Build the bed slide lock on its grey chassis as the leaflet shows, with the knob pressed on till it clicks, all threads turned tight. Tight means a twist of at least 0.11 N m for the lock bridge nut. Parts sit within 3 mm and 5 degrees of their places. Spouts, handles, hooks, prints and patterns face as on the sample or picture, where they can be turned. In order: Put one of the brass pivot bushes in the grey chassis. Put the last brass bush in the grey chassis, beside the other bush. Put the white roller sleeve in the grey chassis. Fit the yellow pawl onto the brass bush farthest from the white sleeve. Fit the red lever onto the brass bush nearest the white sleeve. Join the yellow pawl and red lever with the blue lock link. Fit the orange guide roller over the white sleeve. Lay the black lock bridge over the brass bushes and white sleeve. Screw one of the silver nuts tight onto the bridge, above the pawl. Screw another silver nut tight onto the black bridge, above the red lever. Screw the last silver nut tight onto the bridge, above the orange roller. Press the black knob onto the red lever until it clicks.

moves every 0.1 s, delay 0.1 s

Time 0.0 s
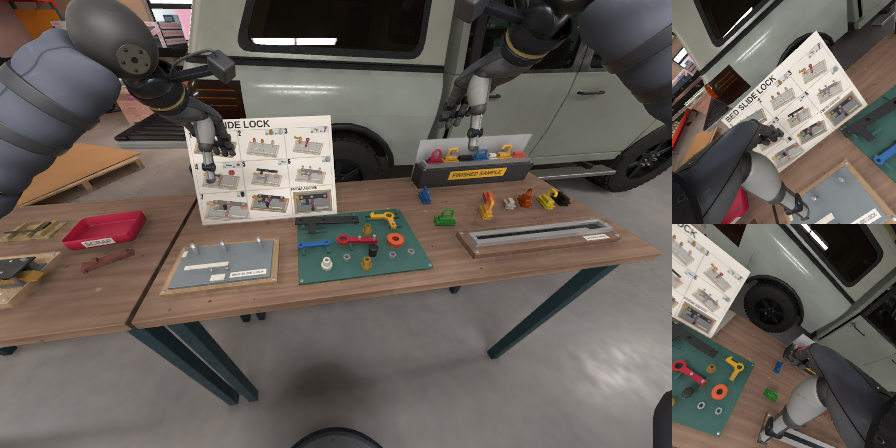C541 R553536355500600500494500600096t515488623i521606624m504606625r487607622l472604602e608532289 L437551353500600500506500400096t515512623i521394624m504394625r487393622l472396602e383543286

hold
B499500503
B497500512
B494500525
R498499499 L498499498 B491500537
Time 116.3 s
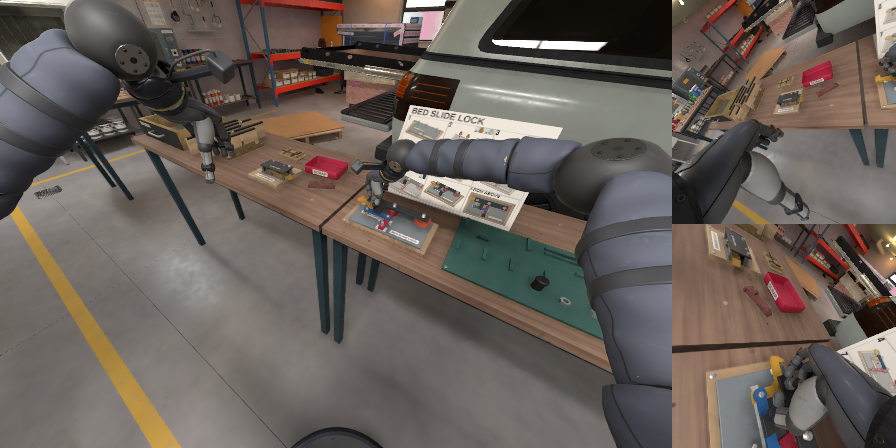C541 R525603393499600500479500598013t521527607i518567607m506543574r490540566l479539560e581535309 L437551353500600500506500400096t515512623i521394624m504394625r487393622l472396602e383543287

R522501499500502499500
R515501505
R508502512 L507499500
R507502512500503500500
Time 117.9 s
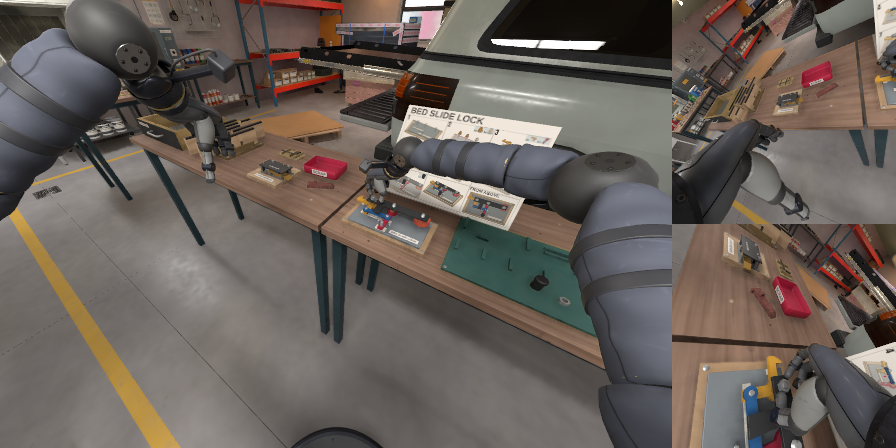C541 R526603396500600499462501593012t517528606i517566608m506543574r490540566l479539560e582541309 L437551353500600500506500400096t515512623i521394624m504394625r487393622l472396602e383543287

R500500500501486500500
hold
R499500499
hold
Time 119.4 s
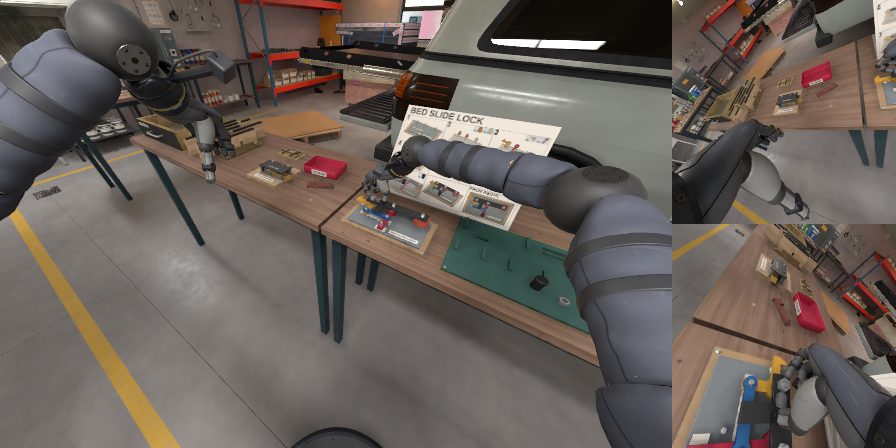C541 R526604396500600500443500582009t517529607i518564608m506543574r490540566l479539560e583545310 L437551353500600500506500400096t515512623i521394624m504394625r487393622l472396602e383543286

Ri500495500
Rt500501500i500500499
Rt500501498i500496497
Rt501510494i502488493m500500497r500500498l500500498
Rt502518489i504480488r500500497
R500499499500503500500t503519489i505479487m500500497l501500497
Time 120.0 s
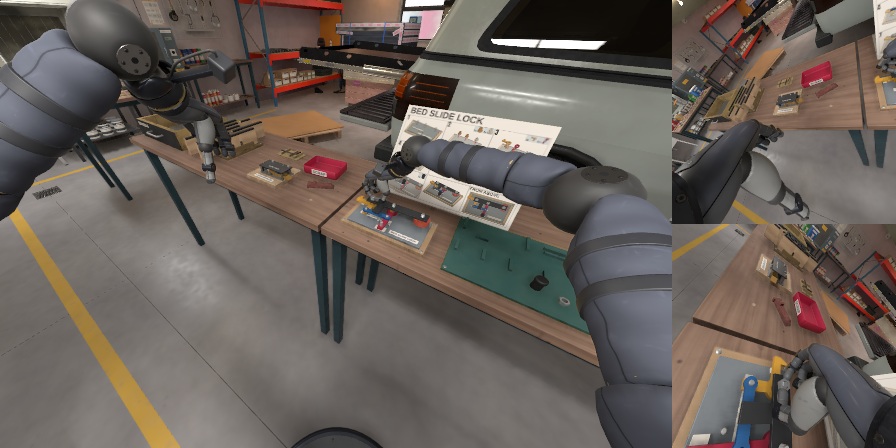C541 R526604396500600500443500582004t518533605i518561607m506543573r490540565l479539559e583545309 L437551353500600500506500400096t515512623i521394624m504394625r487393622l472396602e383543286

R500499499500507500500t503521488i505478486m500500497r500500497l501501497
R500500499500512500500t503522487m500500497r500500497
R501500499500516500500i505478485m500500497l501500498
R501500499500517500500m500500497r500500497l500500498
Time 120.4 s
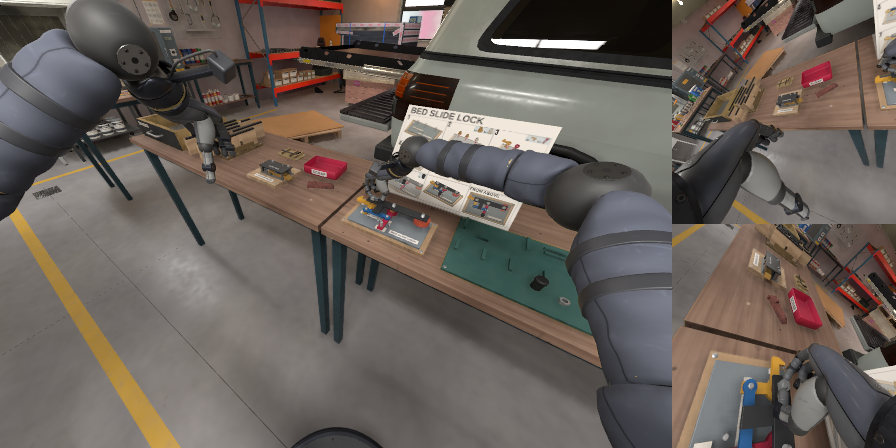C541 R526604396500600500454500589004t516533606i518561608m506544569r490540561l479540555e582541309 L437551353500600500506500400096t515512623i521394624m504394625r487393622l472396602e383543286

R502500499500516500500
R502500499500512500500i505477485m500500497r500501497l500500498
R502500499500506500500
Rm500500497l500501498
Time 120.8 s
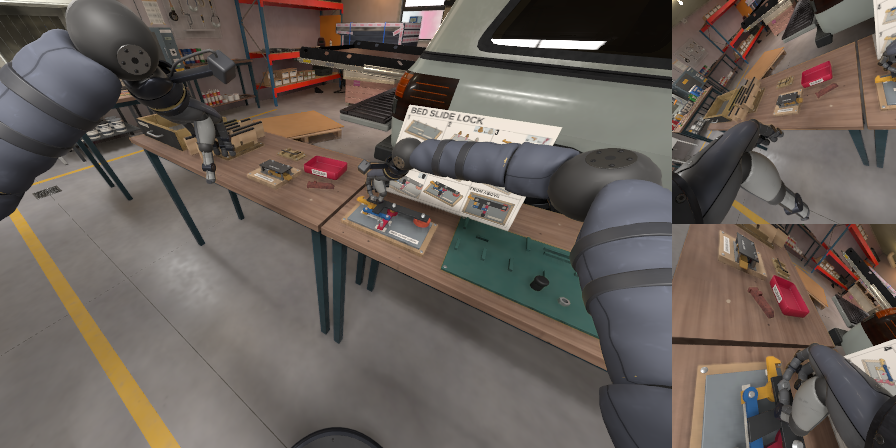C541 R526603396500600500471500596004t515533606i518561608m506544566r490540559l479540553e581538309 L437551353500600500506500400096t515512623i521394624m504394625r487393622l472396602e383543286

Rm500501498r499501498
hold
R502501499499504500500
R502501499499508500500t506522486m500501499r500502499l500501499
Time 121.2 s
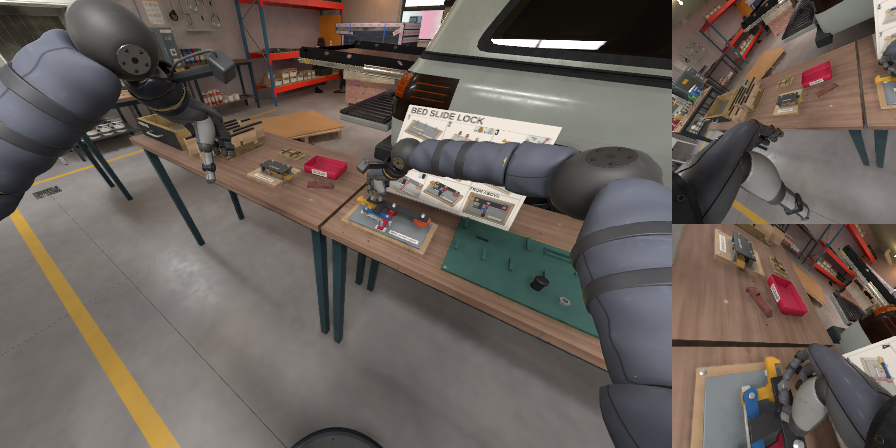C541 R526603396499600500474500596004t515533607i518561609m506544563r490541556l478541551e580538309 L437551353500600500506500400096t515512623i521394624m504394625r487393622l472396602e383543286

R502501499500511500500
R502501499500511500500
R502501499500509500500
Re496495500
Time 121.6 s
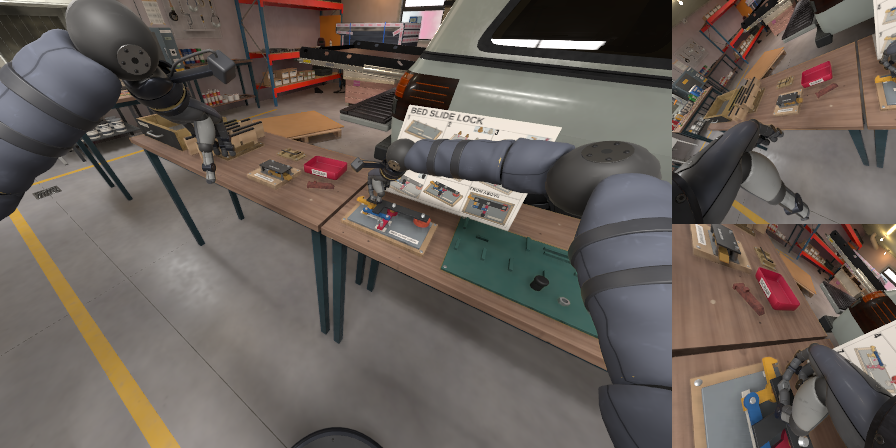C541 R526603396499600500486500599005t514533607i518561609m506545562r490543556l478542551e579536309 L437551353500600500506500400096t515512623i521394624m504394625r487393622l472396602e383543286

hold
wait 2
R502500499t504512494i502487493
R502498499t500501500i500499500
R503491499t500498500i500501500
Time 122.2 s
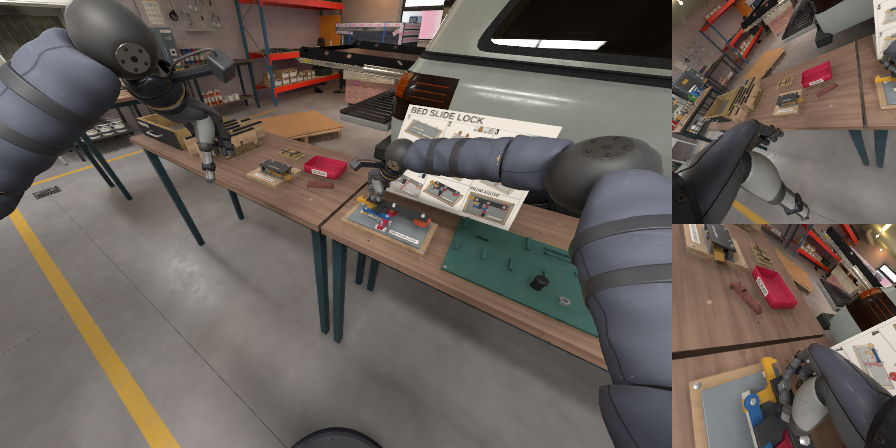C541 R526603396499600500488499599005t514533607i518561609m506545562r490543556l478542551e578535309 L437551353500600500506500400096t515512623i521394624m504394625r487393622l472396602e383543286

R504483497t500497500i500503500
R508479493t500495500i500504499
R515482487t501493500i499507499m500499504r500498504l500499503
R526489478499499500500t502495500m500498507r500499504
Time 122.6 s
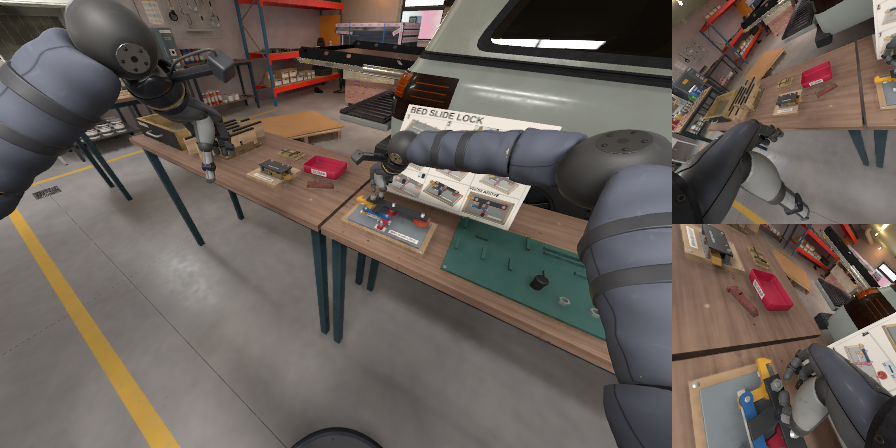C541 R529597394499600500489500599010t514530607i518564609m506545562r490543556l478542551e583531306 L437551353500600500506500400096t515512623i521394624m504394625r487393622l472396602e383543287

R535497470499498500500t502497500m500499508r500498507l501498506e540490476
R541501466500498500500t502499500m500499507r500500504l500499504e545494471
R542501464500498500500m500500505r500500504l500500503e549507468
R542501463499497500500r500500502l500500502
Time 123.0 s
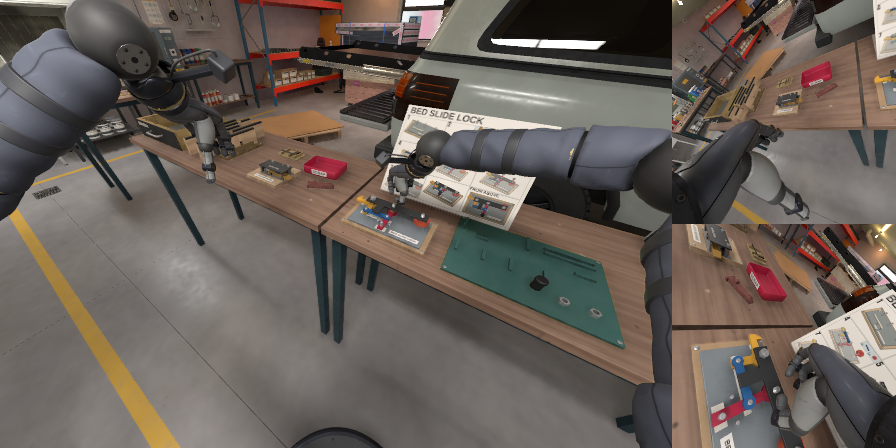C541 R544595381500600501486499599015t516526607i517569608m506543571r490541562l478540556e602530294 L437551353500600500506500400096t515512623i521394624m504394625r487393622l472396602e383543286

R542502464499497500500m500500502r500500502
R542502464500497500500
R542502464500497500500r500500502l501500501
R542501464499496500500r500499501
